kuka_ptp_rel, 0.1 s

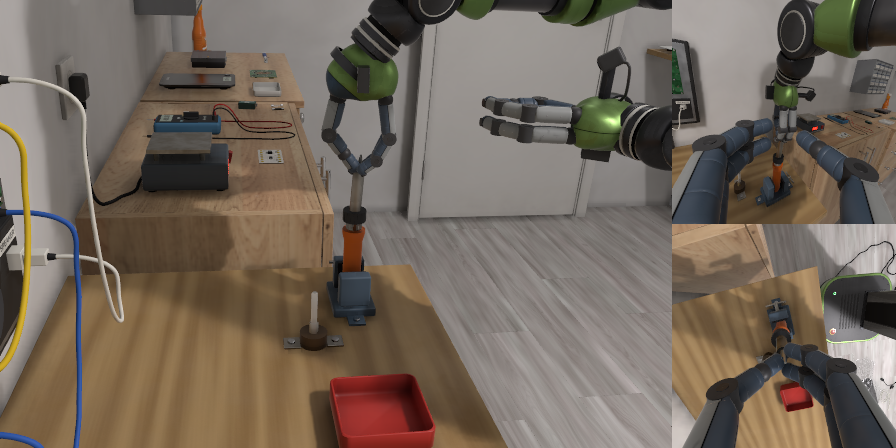R joints -22 2 90 -15 -56 -154, 514 -68 215, -2 1 -100, -100 -1 2, 0, tips 0 -8 145, 12 9 147, -12 4 145. L joints -40 -32 94 139 -35 -55, 355 -6 308, 93 -37 1, -37 -93 -1, 26, tips 0 22 145, 12 -21 146, -12 -21 146. Torso joints 836. Camera 544 773 491, 0 -92 -40, -100 -1 4

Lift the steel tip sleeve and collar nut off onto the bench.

R: PTP_REL {A1 -0.01, A2 -0.04, A3 0.06, A4 0.00, A5 -0.02, A6 0.01}
R: SET_index({index_x 0.0, index_y -1.8, index_z -1.3})
R: SET_middle({middle_x 0.0, middle_y -1.0, middle_z -0.4})
